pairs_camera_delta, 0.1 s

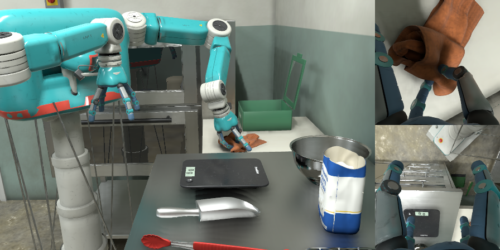R -197 -35 962, 4 96 29, 71 -23 66, 126, tips 0 -73 123, 72 0 123, 0 72 123, -72 0 123. L 165 66 1244, 38 82 43, 81 -51 27, 11, tips 0 10 125, 96 0 108, 0 -14 126, -96 0 108. Base. Camera 460, -4 -96 -29

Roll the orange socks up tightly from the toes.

R: position x=+0 y=+0 z=+0 thumb thumb_x=+0 thumb_y=+0 thumb_z=+0 index index_x=+0 index_y=+0 index_z=+0 middle middle_x=+0 middle_y=+0 middle_z=+0 | L: position x=-22 y=+1 z=-7 rotation rx=-2.2 ry=+0.0 rz=+5.4 grip=-11 thumb thumb_x=+0 thumb_y=-16 thumb_z=-9 index index_x=-1 index_y=+0 index_z=+1 middle middle_x=+0 middle_y=+24 middle_z=-15 ring ring_x=+2 ring_y=+0 ring_z=+1 | base forward=+0 left=+0 turn_left=+0.0
